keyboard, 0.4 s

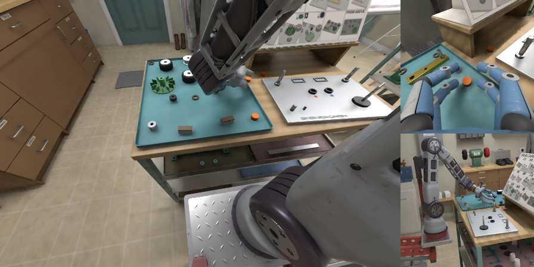R 133 271 461, 44 47 77, 83 11 -54, 35, tips 18 -25 147, 18 25 147, -18 25 147, -18 -25 146. Base. Camera 317, 0 81 58, 100 0 0

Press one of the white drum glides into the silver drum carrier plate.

> a6 r2 s32 i7 e17 j20 x1
